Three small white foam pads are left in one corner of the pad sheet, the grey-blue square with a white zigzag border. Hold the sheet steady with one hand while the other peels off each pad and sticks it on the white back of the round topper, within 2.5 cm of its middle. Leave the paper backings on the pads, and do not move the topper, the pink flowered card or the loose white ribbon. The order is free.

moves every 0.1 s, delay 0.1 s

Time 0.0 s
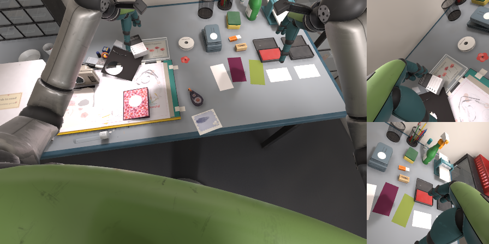C566 R569607361500600500516500599096t515488623i521606624m504606625r487607622l472604602e600599269 L452615379501600499483499401096t515512623i521394624m504394625r487393622l472396602e402610297

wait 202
Rt518509502i501507497m500503500r500501500
Rt548539497i502520490m500516497r499508497l499502499
Rt558569479i504529482m500529491r498521491l496506496
Rt535587459i505530476m500537482r497525486l492512490
Rt497577456m501528481r496526482l491514488
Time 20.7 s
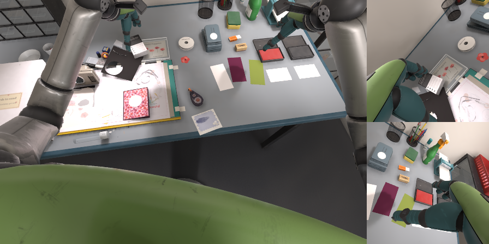C566 R569607361500600500516500599076t573539613i524630611m504630620r486622616l469608600e600599269 L452615379501600499483499401096t515512623i521394624m504394625r487393622l472396602e402610297

Rt481547472l492513487
Rt483519490i500503496m500505494r499506495l496505495
Rt491504501i501498502m500493507r500499501l498502497
Rt493494509i502492508m500453524r501471517l500491507
Rt488487514i503483513m500404505r505419511l506455516
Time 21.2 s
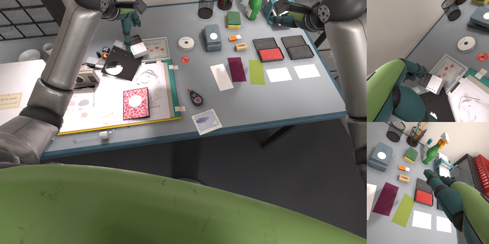C566 R569607361500600500516500599026t559600578i527637604m504646609r483640603l461619590e600599269 L452615379501600499483499401096t515512623i521394624m504394625r487393622l472396602e402610297

Rt480482514i502477514m501403456r507402469l515424493
Rt479485509i501484509m502444438r505433443l516432457
Rt487491504i500493503r502479450l517471451
Rt495496501i500498500m500500487
Rt499497501i500501499m500500496r500501494l499500491
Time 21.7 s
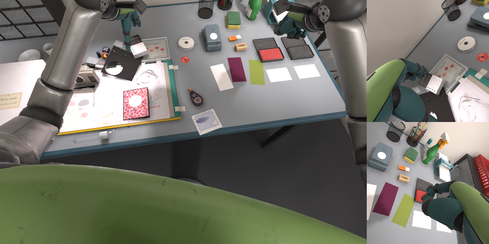C566 R569607361500600500516500599000t534580595i528609623m506540566r490537563l479537560e600599269 L452615379501600499483499401096t515512623i521394624m504394625r487393622l472396602e402610297

Rr500500498l500500498
Rt500499500r500501499l500500499
hold
Rt499500499 Lm500503500
Li498500500m500520498r500513502l500503502
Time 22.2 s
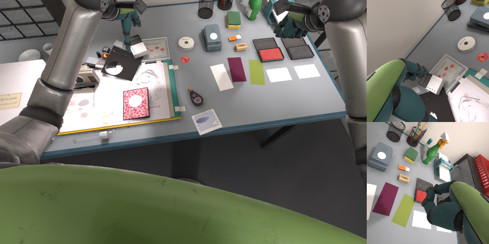C566 R569607361500600500516500599000t533578595i528607624m506540564r490538559l478537555e600599269 L452615379501600499483499401096t515512623i521394624m504394625r487393622l472396602e402610297

Li496500500m501547483r501546492l502524507
Li495500500m502555459r502560468l506556494
Lm502537455r502547450l507560465
Li498500500m501514469r502519457l504535454
Lr501504477l501507468
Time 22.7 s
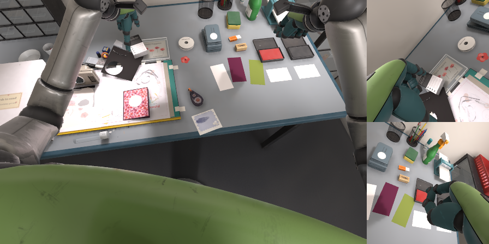C566 R569607361500600500516500599000t532578594i528607624m506540564r490538559l478537555e600599269 L452615379501600499483499401072t515512623i516396624m506456581r490459581l479460583e402610297

Lm500500496r500500492l500499487
hold
Lr500500499l501500498
Lr500500499l501500498
R499502498 L502501498500501500500t500496501i500504501
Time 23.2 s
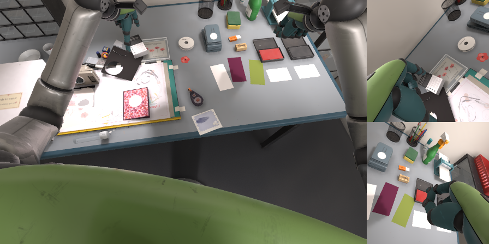C566 R569607361500600500516500599000t532578594i528607624m506540564r490538559l478537555e600599269 L452615379501600499483499401072t515512623i515394624m506456574r490460567l479461561e402610297

R496507492502498499500 L508505493500505500500t500490502i500509502l500500499
R492514484503496498500 L516510486500510500500t500489501i500511501
R488521477505494497500 L524514479500515501500t500489500i500513496
R486525473506493497500 L529517475499518501500t500490495i500511493
R485526471506493497500 L531517474499519501500i500505495
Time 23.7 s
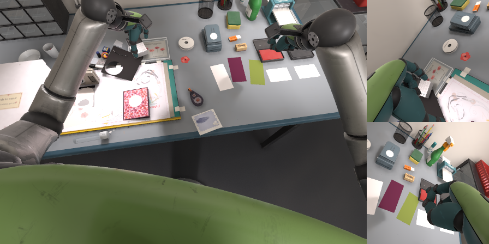C566 R565614353503600506509493599000t532578594i528607624m506540564r490538559l478537555e601603262 L460620372500600499466499406049t515498624i515411623m506456574r490460566l479461560e402612294

R485526471506493497500 L531518474499519501500t500496494i500501497
R485526471506492497500 L530518474499519500500t500496502i500504500r500500499
R485526471506492496500 L530518474499519500500t500500499i499500499r500499500
R485527471506493496500 L531517474499519501500t497500498
R485527471505493497500 L531518474499518501500t498501496i500498499
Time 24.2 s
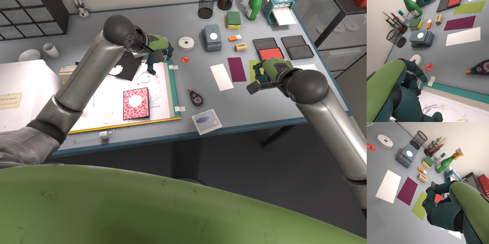C566 R556628338508598519494481598000t532578594i528607624m506540564r490538559l478537555e604611242 L477630357498600498435497424041t516491620i515416619m506456574r490460566l479461559e403615290

R485526471506493497500 L530518474499518500500t500500498
R485527471506493497500 L530518473499519500500
R486527471506493497500 L530518474499519501500
R486527471506492496500e501499467 L530518475499519501500
R485527470506492496500 L531517474499519500500
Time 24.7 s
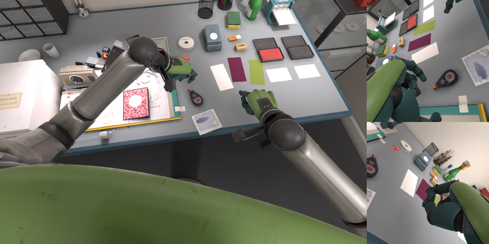C566 R548643322511594531480471594000t532578594i528607624m506540564r490538559l478537555e605614222 L493640343495600498412495452041t515492617i515415618m506456574r490459566l479461559e407618289

R486526472506492497500 L529517475500518501500
R487523475506492497500 L526515477500518501500
R488522478506492496500 L522513481499519500500
R488522480506493497500 L517510486499519500500
R486524482504495498500 L516512488499515501500
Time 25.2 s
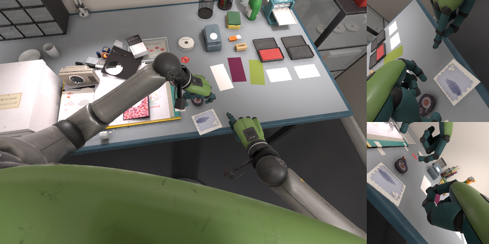C566 R541655309512589544464463585000t532578594i528607624m506540564r490538559l478537555e603614205 L507648330494600500401494487041t515492617i515414618m506456574r490459566l479461559e414620291

R483529485 L525522483
R482531489 L531529481500502500500
R485527494e480511493 L526529486
R488520498 L518524493
R491514500 L513518496
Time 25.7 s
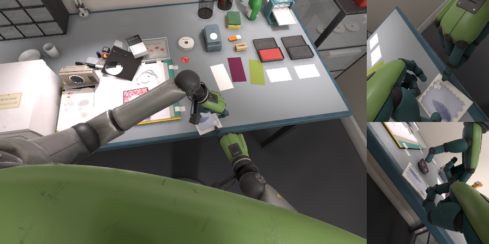C566 R532670303512588546461461583000t532578594i528607624m506540564r490538559l478537555e592619197 L520661323492600500400492497041t515492617i515414618m506456574r490459566l479461559e424623290

R494509500 L508511497
L503505499
R500501500
Ri501503498
Ri501504498
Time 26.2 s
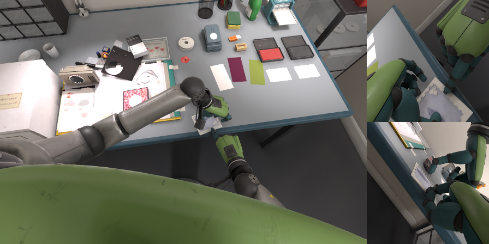C566 R530673303511588546461461583000t532578594i528607624m506540564r490538559l478537555e588621196 L523665321493600500400493497041t515492617i515414618m506456574r490459566l479461559e427624288

Ri501503498
hold
Ri501504497
Ri500504497
Ri500505496
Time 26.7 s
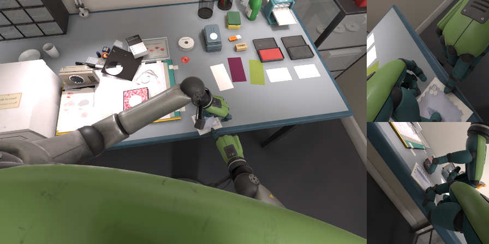C566 R530673303511588546461461583000t532578594i528607624m506540564r490538559l478537555e588621196 L523665322493600500400493497041t515492617i515414618m506456574r490459566l479461559e427624288

Ri500504497
Ri501503498
Ri501500500
Ri500499500
hold
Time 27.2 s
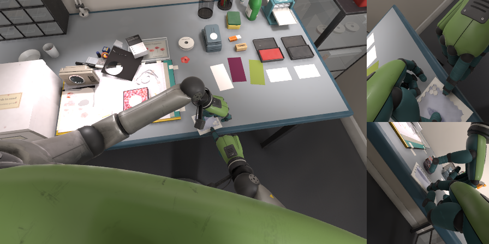C566 R530673303511588546461461583000t532578594i529611621m506540564r490538559l478537555e588621196 L523665322493600500400493497041t515492617i515414618m506456574r490459566l479461559e427624288

hold
hold
hold
hold
hold
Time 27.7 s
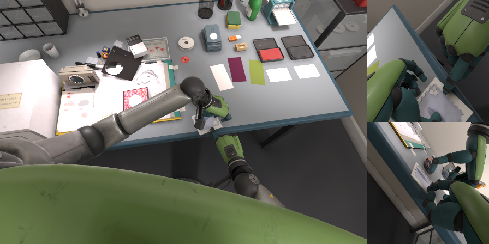C566 R530673303511588546461461583000t532578594i529610621m506540564r490538559l478537555e588621196 L523665322493600500400493497041t515492617i515414618m506456574r490459566l479461559e427624288

hold
hold
hold
hold
hold
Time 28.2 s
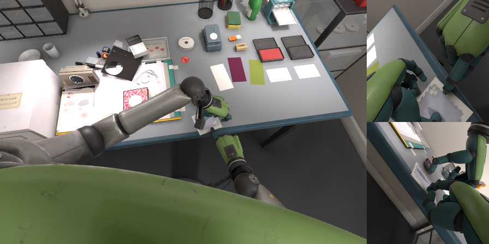C566 R530673303511588546461461583000t532578594i529610621m506540564r490538559l478537555e588621196 L523665322493600500400493497041t515492617i515414618m506456574r490459566l479461559e427624288

hold
hold
hold
hold
hold
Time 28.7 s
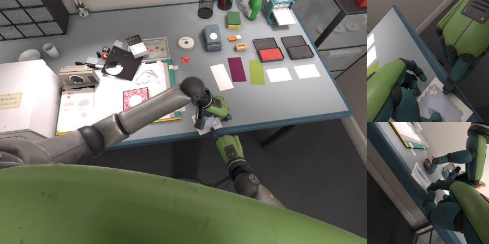C566 R530673303511588546461461583000t532578594i529610621m506540564r490538559l478537555e588621196 L523665322493600500400493497041t515492617i515414618m506456574r490459566l479461559e427624288

hold
hold
hold
hold
hold
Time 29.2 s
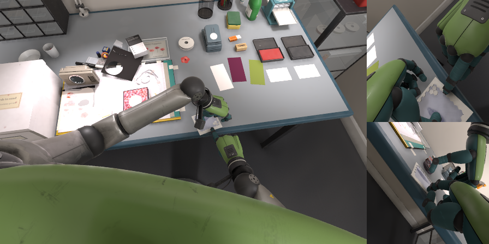C566 R530673303511588546461461583000t532578594i529610621m506540564r490538559l478537555e588621196 L523665322493600500400493497041t515492617i515414618m506456574r490459566l479461559e427624288

hold
hold
hold
hold
hold
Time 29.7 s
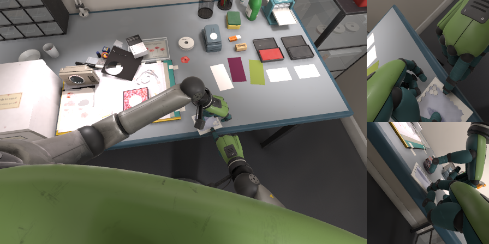C566 R530673303511588546461461583000t532578594i529610621m506540564r490538559l478537555e588621196 L523665322493600500400493497041t515492617i515414618m506456574r490459566l479461559e427624288

hold
hold
hold
hold
hold
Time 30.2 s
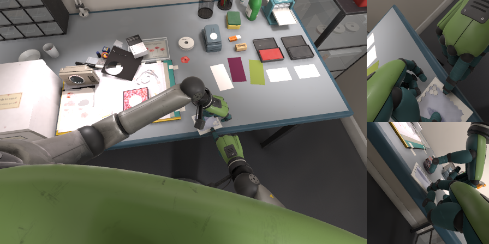C566 R530673303511588546461461583000t532578594i529610621m506540564r490538559l478537555e588621196 L523665322493600500400493497041t515492617i515414618m506456574r490459566l479461559e427624288

hold
hold
hold
hold
hold
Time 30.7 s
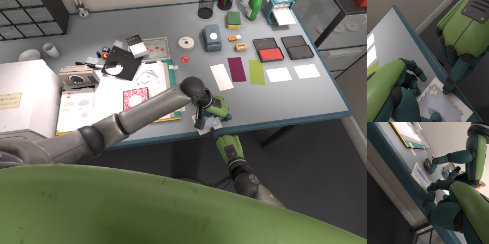C566 R530673303511588546461461583000t532578594i529610621m506540564r490538559l478537555e588621196 L523665322493600500400493497041t515492617i515414618m506456574r490459566l479461559e427624288

hold
hold
hold
hold
hold
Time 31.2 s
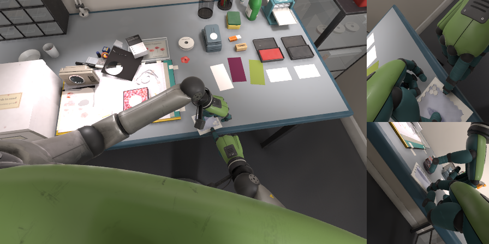C566 R530673303511588546461461583000t532578594i529610621m506540564r490538559l478537555e588621196 L523665322493600500400493497041t515492617i515414618m506456574r490459566l479461559e427624288

hold
hold
hold
hold
hold
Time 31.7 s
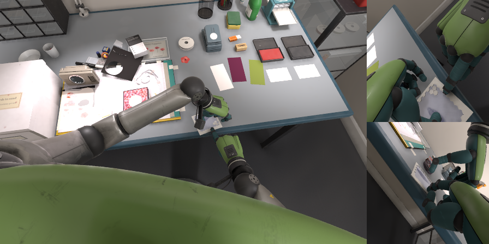C566 R530673303511588546461461583000t532578594i529610621m506540564r490538559l478537555e588621196 L523665322493600500400493497041t515492617i515414618m506456574r490459566l479461559e427624288

hold
hold
hold
hold
hold
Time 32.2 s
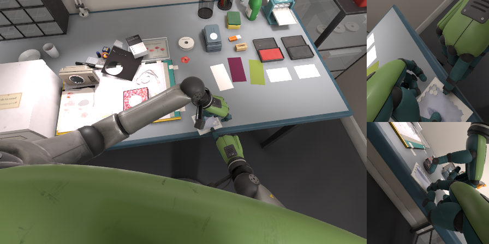C566 R530673303511588546461461583000t532578594i529610621m506540564r490538559l478537555e588621196 L523665322493600500400493497041t515492617i515414618m506456574r490459566l479461559e427624288

hold
hold
hold
hold
hold
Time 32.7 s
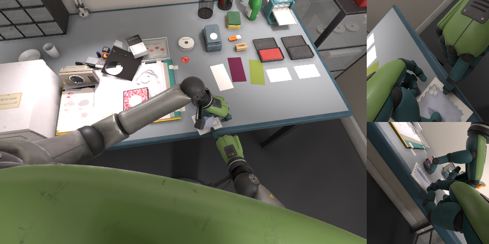C566 R530673303511588546461461583000t532578594i529610621m506540564r490538559l478537555e588621196 L523665322493600500400493497041t515492617i515414618m506456574r490459566l479461559e427624288

R499500500
R496501500
R495501500
R495502500
R497503500
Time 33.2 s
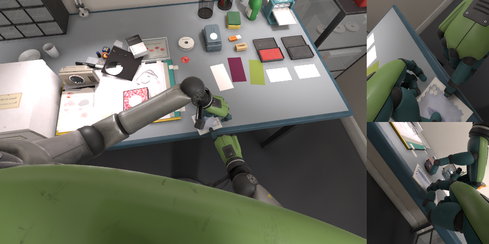C566 R529673303511588546461461583000t532578594i529610621m506540564r490538559l478537555e587621196 L523665322493600500400493497041t515492617i515414618m506456574r490459566l479461559e427624288

R498504500
R500504500
R500505500
R500500500i501499501
hold
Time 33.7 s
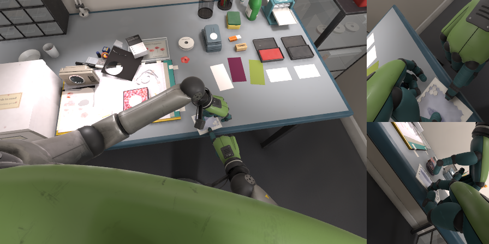C566 R528675303511588547461460583000t532578594i528612620m506540564r490538559l478537555e585622196 L523665322493600500400493497041t515492617i515414618m506456574r490459566l479461559e427624288

Ri501498501
R500501500500500500500i501498501
hold
Ri501497501
Ri501498501
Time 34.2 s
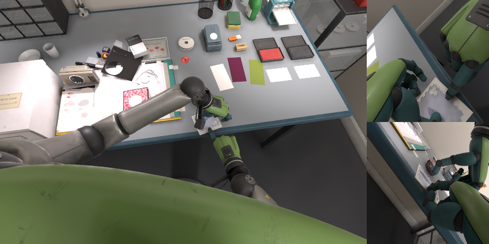C566 R528674303511588547461460583000t532578594i529611621m506540564r490538559l478537555e585622196 L523665322493600500400493497041t515492617i515414618m506456574r490459566l479461559e427624288

hold
hold
R500502500i501499500
R500504500
R500505500
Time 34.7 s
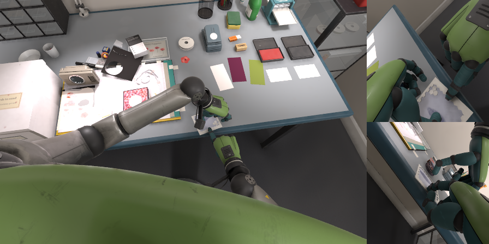C566 R528675303511588547461460583000t532578594i529611621m506540564r490538559l478537555e585622196 L523665322493600500400493497041t515492617i515414618m506456574r490459566l479461559e427624288

Ri501497501
R501503500i501495501
Ri501494502
Ri501494502
R500503500
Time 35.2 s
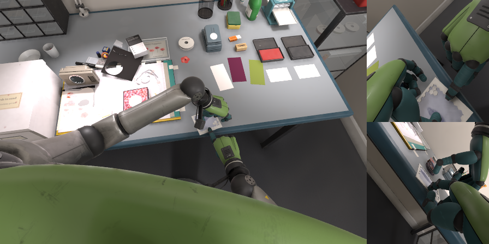C566 R528675303510587548461460583000t532578594i529613620m506540564r490538559l478537555e585622195 L523665322493600500400493497041t515492617i515414618m506456574r490459566l479461559e427624288

hold
R500504500i501493502
R500505500i501493503
R500505500
R501505500i502493503
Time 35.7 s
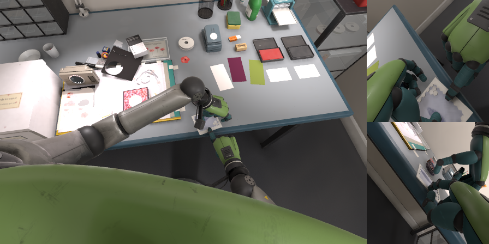C566 R528675303510587548461459583000t532578594i528613620m506540564r490538559l478537555e584622195 L523665322493600500400493497041t515492617i515414618m506456574r490459566l479461559e427624288

R501506500i502490503
Ri502489504
hold
R500506500
Ri502488504
